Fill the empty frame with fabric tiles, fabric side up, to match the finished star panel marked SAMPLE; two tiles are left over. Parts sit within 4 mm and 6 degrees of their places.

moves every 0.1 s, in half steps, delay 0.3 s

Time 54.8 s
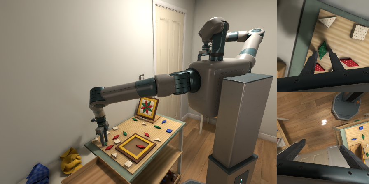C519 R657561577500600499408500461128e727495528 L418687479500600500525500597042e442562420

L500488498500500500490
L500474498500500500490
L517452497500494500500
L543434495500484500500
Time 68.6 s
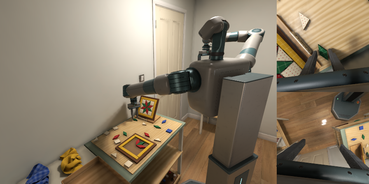C519 R657561577500600499408500461128e727494528 L479683569500600500408500460042e477579491

L498522498
L500518498
L500510498
hold
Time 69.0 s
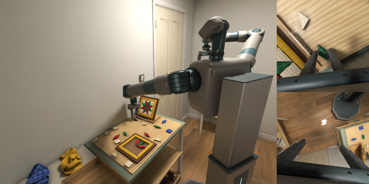C519 R657561577500600499408500461128e727494528 L479685569500600500408500460042e478581491

hold
L499498496500500500460
L499498496500500500460
L499498496500500500490
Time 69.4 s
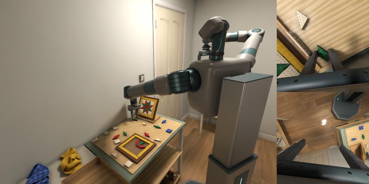C519 R657561577500600499408500461128e727494528 L479687569500600500408500460042e479582492

L500498498500500500490
L500494498500500500490
L500482498
L499462492e485474495
L501438468502502500500e452450474
